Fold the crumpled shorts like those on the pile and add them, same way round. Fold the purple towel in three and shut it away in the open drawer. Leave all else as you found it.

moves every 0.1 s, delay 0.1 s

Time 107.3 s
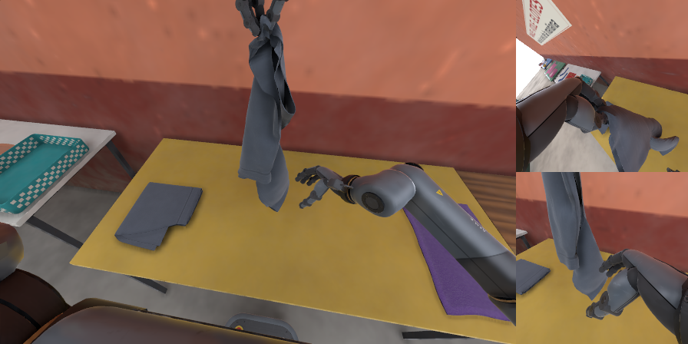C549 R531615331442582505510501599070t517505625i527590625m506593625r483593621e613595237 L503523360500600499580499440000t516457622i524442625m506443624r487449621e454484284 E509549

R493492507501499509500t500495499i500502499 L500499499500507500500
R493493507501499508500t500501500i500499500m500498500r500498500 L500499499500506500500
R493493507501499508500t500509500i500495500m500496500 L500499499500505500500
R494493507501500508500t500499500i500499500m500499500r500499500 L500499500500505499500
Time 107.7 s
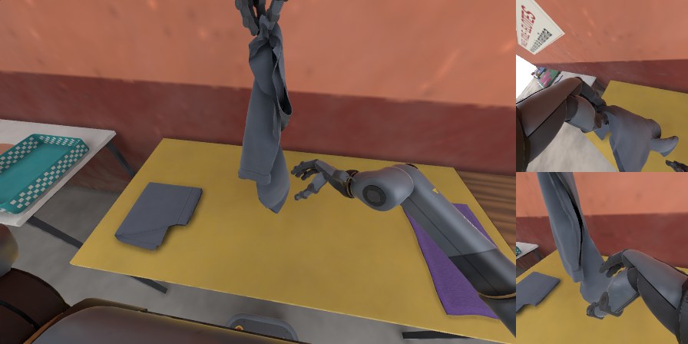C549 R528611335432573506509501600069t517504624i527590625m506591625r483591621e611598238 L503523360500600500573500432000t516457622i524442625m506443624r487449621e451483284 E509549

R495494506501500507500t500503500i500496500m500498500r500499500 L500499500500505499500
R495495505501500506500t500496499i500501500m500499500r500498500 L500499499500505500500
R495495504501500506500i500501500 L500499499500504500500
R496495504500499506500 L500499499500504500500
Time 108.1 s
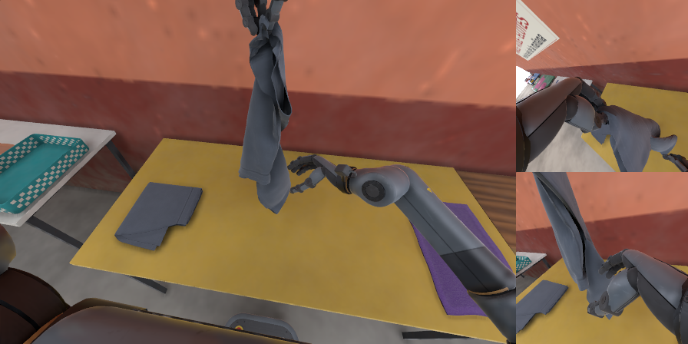C549 R525608338425565507509500600063t517508624i527586625m506588625r484589621e609600239 L503523360500600499568499427000t516457622i524442625m506443624r487449621e449483284 E509549

R496496504500499505500t500499500 L500499499500504500500
R496496504501500504500t500501500i500501500r500499500e494507501 L500499500501503500500
R497497503501500503500t500501500i500499500m500499500 L500499500501502500500e499498497
R498497502500500503500i500499500 L499499499500502500500e500498497
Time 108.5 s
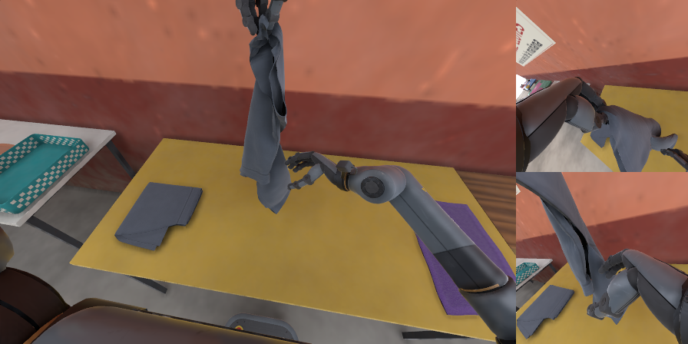C549 R523606340420559506508500600066t517506624i527588625m506588625r484588621e606603240 L503523360500600500564500423000t516457622i524442625m506443624r487449621e447483283 E509549

hold
hold
hold
R499500500
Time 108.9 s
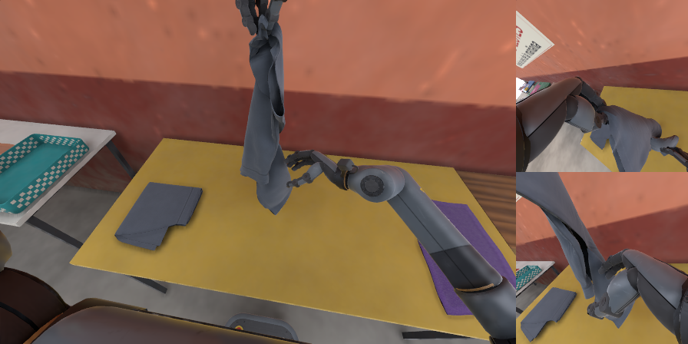C549 R523605340418557506508500600064t517506624i527587625m506587625r484588621e605603240 L503523360500600500563500422000t516457622i524442625m506443624r487449621e447483283 E509549

hold
hold
hold
hold
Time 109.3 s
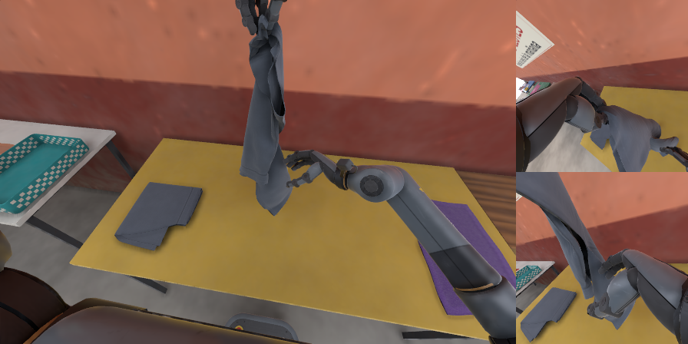C549 R522605340418557506508500600064t517506624i527587625m506587625r484588621e605603240 L503523360500600500563500422000t516457622i524442625m506443624r487449621e447483283 E509549

hold
hold
hold
hold
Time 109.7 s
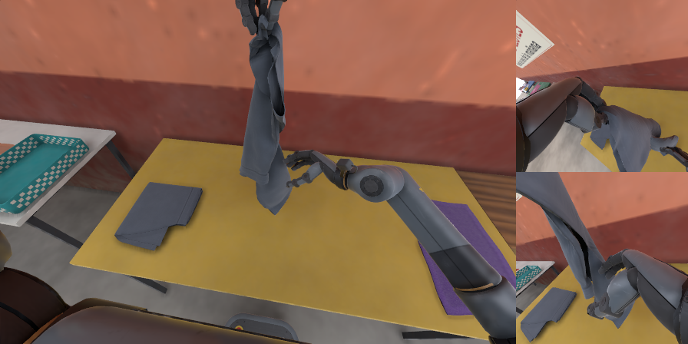C549 R522605340418557506508500600064t517506624i527587625m506587625r484588621e605603241 L503523360500600500563500422000t516457622i524442625m506443624r487449621e447483283 E509549

hold
hold
hold
hold
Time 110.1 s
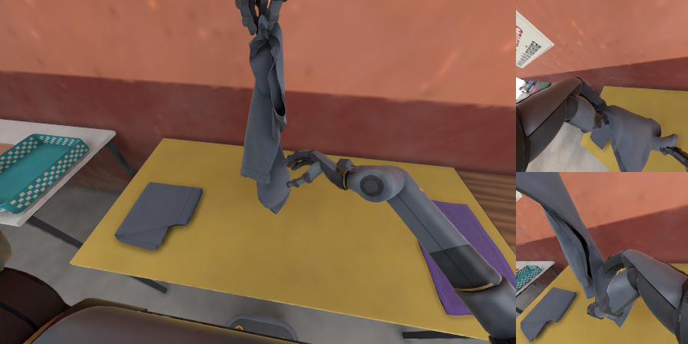C549 R522605340418557506508500600064t517506624i527587625m506587625r484588621e605603241 L503523360500600500563500422000t516457622i524442625m506443624r487449621e447483283 E509549

hold
hold
hold
hold
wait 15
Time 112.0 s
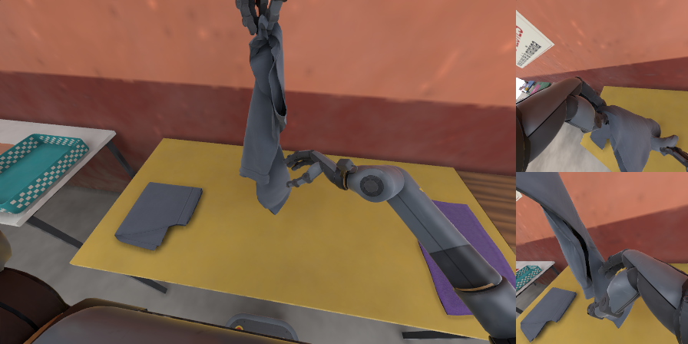C549 R522605340418557506508500600064t517506624i527587625m506587625r484588621e605603241 L503523360500600500563500422000t516457622i524442625m506443624r487449621e447483283 E509549

hold
hold
hold
hold
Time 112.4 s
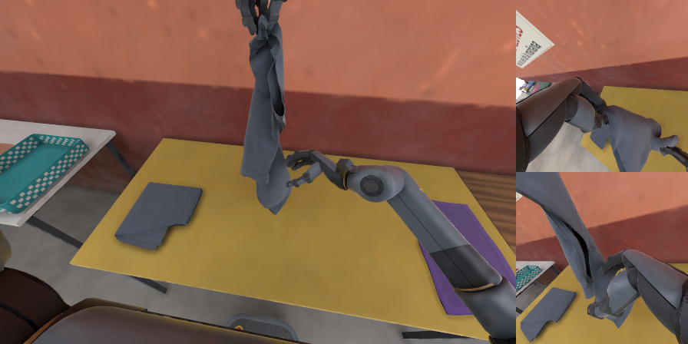C549 R522605340418557506508500600064t517506624i527587625m506587625r484588621e605603241 L503523360500600500563500422000t516457622i524442625m506443624r487449621e447483283 E509549

hold
hold
R500503499
R499506500
R498510500
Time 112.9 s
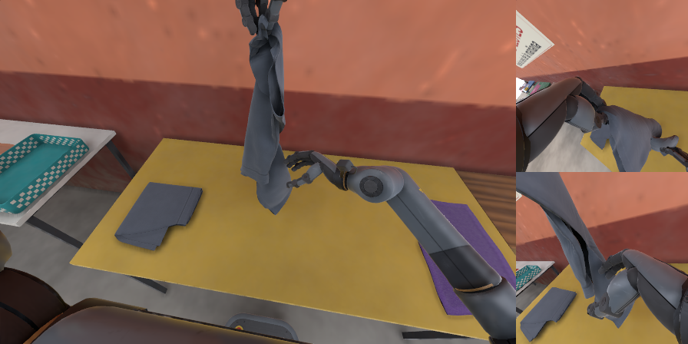C549 R522606340418557506508500600064t517506624i527587625m506587625r484588621e605604240 L503523360500600500563500422000t516457622i524442625m506443624r487449621e447483283 E509549

R498512501
R497513502
R495514503
R494514503
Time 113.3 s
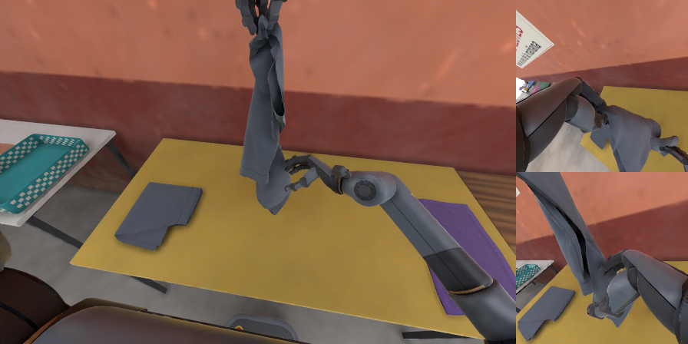C549 R521612341418557506508500600064t517506624i527587625m506587625r484588621e604605240 L503523360500600500563500422000t516457622i524442625m506443624r487449621e447483283 E509549

R494514503
R493512504
R492511504501500500500
R492509504
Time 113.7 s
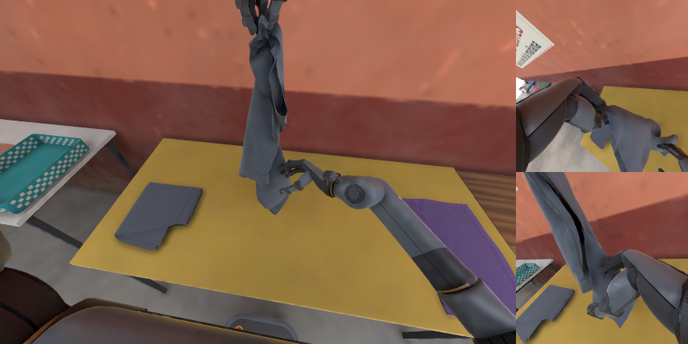C549 R518617343418557506508500600064t517506624i527587625m506587625r484588621e602607241 L503523360500600500563500422000t516457622i524442625m506443624r487449621e447483283 E509549

R491508505
R490507506
R489506507
R487504507e489506510
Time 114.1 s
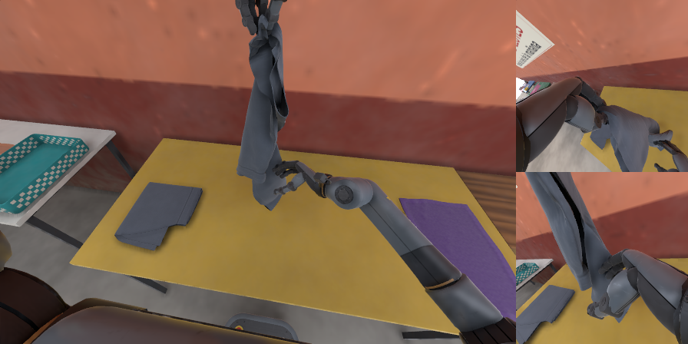C549 R515621346418557507508499600064t517506624i527587625m506587625r484588621e599609243 L503523360500600500563500422000t516457622i524442625m506443624r487449621e447483283 E509549

R486504507e489506510
R486503506e490504510
R486501504e491502508
R488501503e492502507
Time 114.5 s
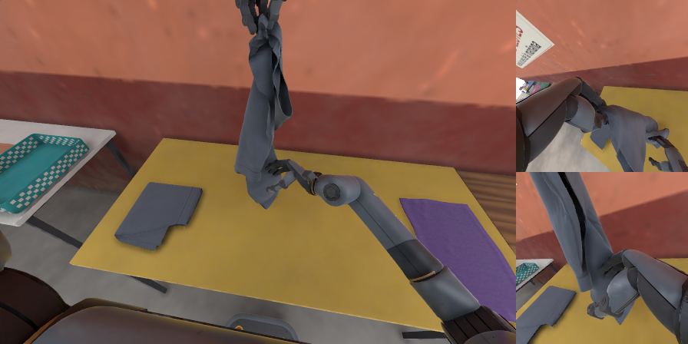C549 R509622349418557507508500600064t517506624i527587625m506587625r484588621e595611247 L503523360500600500563500422000t516457622i524442625m506443624r487449621e447483283 E509549

R490501502
R492501501
R494500500
R496500500
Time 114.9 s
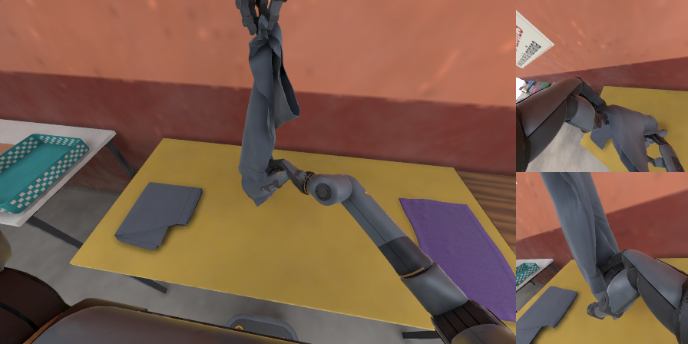C549 R505623350418557507508500600064t517506624i527587625m506587625r484588621e592612250 L503523360500600500563500422000t516457622i524442625m506443624r487449621e447483283 E509549

hold
hold
hold
hold
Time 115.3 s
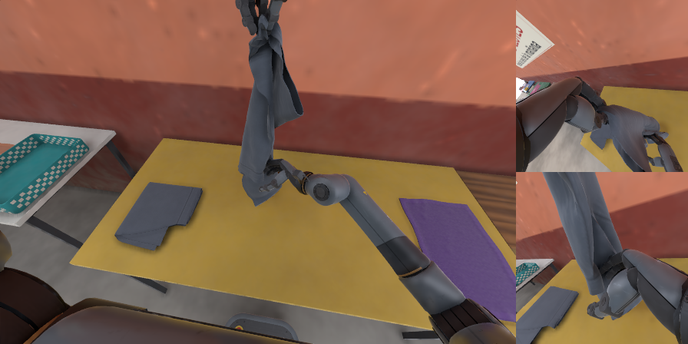C549 R504623350418557507508500600064t517506624i527587625m506587625r484588621e591612250 L503523360500600500563500422000t516457622i524442625m506443624r487449621e447483283 E509549

hold
hold
hold
hold
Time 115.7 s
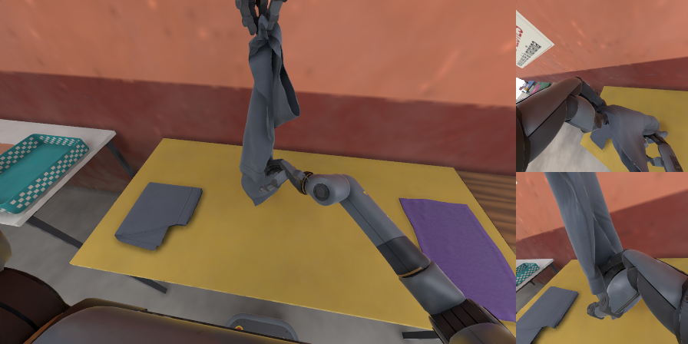C549 R504623350418557507508500600064t517506624i527587625m506587625r484588621e592612250 L503523360500600500563500422000t516457622i524442625m506443624r487449621e447483283 E509549

hold
R497499500t500502500i500498500m500498500r500498500
R493500500t500506500r501494500
R491500500t500502500i500499500m500498500r500498500
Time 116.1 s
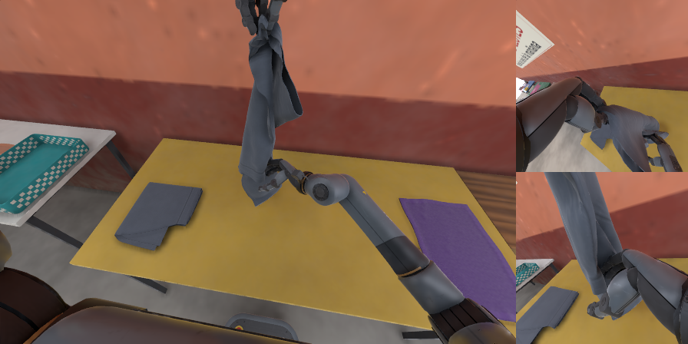C549 R503623350418557507508500600062t517507624i527586625m506586625r484586621e591612250 L503523360500600500563500422000t516457622i524442625m506443624r487449621e447483283 E509549

R492500501t500504500i500496500m500495500r500496500
R493500501500499499500t500503500
R494500500t500504500i500496500m500495500r500495500
R496500500t500501500i500499500m500499500r500496500
